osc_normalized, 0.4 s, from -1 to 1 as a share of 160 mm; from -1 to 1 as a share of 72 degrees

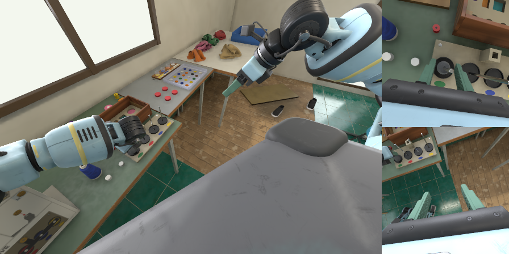R 412 -352 1121, 45 19 -87, 41 -91 2, 67. L 562 48 864, 43 25 -87, 50 -87 0, 42. Base. Head -30 50. Camera 151 -39 1366, 56 -32 -77, -50 -87 0

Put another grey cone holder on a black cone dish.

[0.000, 0.000, 0.000, 0.000, 0.000, 0.000, -0.23, -0.002, 0.001, 0.562, 0.000, 0.000, 0.000, 0.24, 0.000, 0.000, 0.000, 0.000, 0.000]
